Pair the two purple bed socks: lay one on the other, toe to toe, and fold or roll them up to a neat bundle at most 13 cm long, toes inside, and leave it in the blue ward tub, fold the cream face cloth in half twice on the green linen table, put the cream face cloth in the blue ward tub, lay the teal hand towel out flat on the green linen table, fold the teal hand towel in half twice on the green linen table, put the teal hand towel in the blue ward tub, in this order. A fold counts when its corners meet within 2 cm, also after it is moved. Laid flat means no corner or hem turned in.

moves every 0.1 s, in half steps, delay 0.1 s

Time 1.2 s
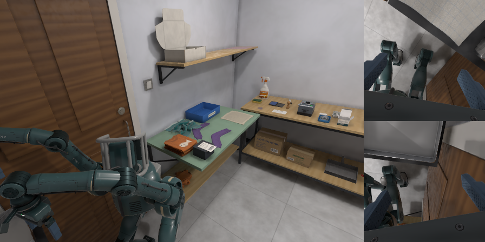C525 R287629399500600499406500533110e349606427 L376649346501600500406501534110e443619370

hold
R500498500 L500498500
R500492500e500492500 L500492500e500492500
R500482500e500480500 L500482500e500480500
R500474500e500472500 L500474500e500472500
R500468500e500466500 L500468500e500466500
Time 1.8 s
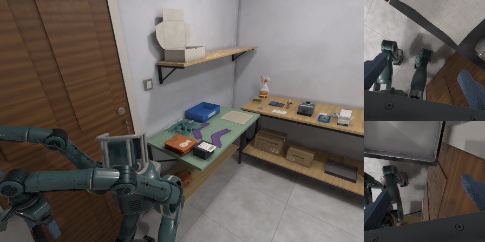C525 R287626399500600499406500534110e349604427 L376646346501600500406501534110e443617370

R500460500e500462500 L500460500e500462500
R500452500e497460499 L500452500e496460500
R500450500e495460498 L500450500e494462501
R500454500e496462497 L500454500e497462502
R500460500e500460500 L500460500e500460500
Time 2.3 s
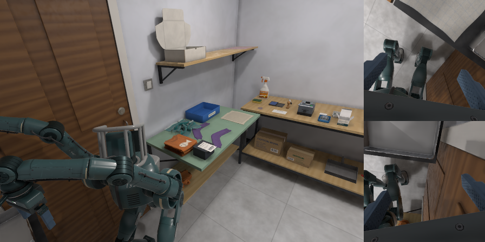C525 R287615399500600499406500534110e349594426 L376635346501600500406501534110e442607371

R500460500e500460500 L500460500e500460500
R500462500e500460500 L500462500e500460500
R500460500e500460500 L500460500e500460500
R500462500e501460502 L500462500e502460499
R500460500e500460500 L500460500e500460500
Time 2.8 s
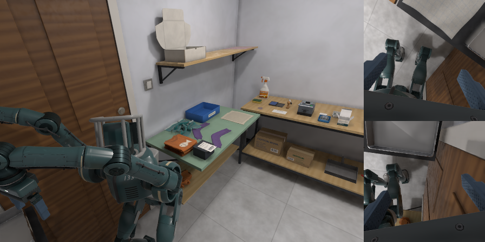C525 R287603399500600499406500533110e348583426 L376623346501600500406500534110e442596371

R500460500e500458500 L500460500e500460500
R500460500e500460500 L500460500e500460500
R500460500e500460500 L500460500e500460500
R500462500e502460499 L500462500e502460499
R500460500e500460500 L500460500e500462500
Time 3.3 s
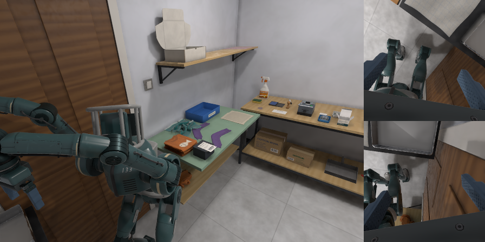C525 R287592399500600499406500533110e348571426 L376611346501600500406501534110e442585371

R500460500e500460500 L500460500e500460500
R500460500e500460500 L500460500e500460500
R500462500e500458500 L500462500e502458499
R500462500e500458500 L500462500e500458500
R500460500e500460500 L500460500e500460500
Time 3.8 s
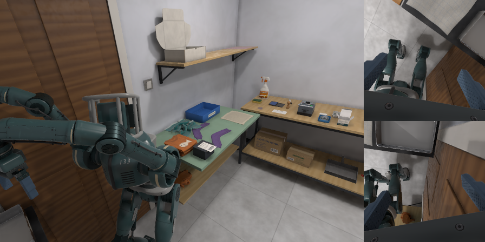C525 R287581399500600499406501534110e348560426 L376601347501600501406501534110e442573371

R500460500e500460500 L500460500e500460500
R500460500e500460500 L500460500e500460500
R500460500e500460500 L500460500e500460500
R500460500e500460500 L500460500e500460500
R500462500e500460500 L500462500e500460500
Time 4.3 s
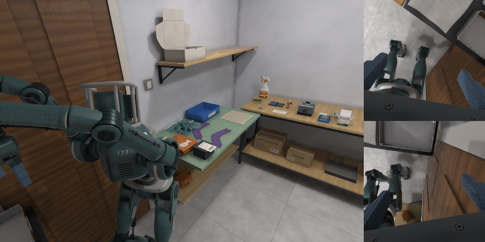C525 R287569399500600499406500533110e349549426 L376589346501600500406501534110e442562371

R500462500e500460500 L500460500e500460500
R500464500e503460501 L500464500e502460499
R500470500e505458502 L500470500e505458497
R500478500e505466502 L500478500e506464499
R500486500e503482501 L500488500e503480501
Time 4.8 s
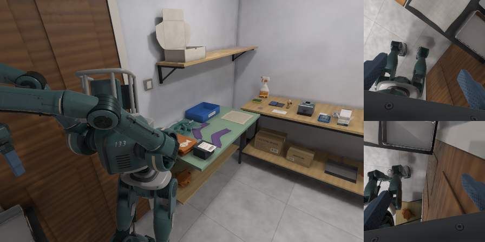C525 R287560399500600499406501534110e349538426 L376580346501600500406500534110e442551370

L500496500e500496500
hold
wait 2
R500500500
B500502498
B501506496
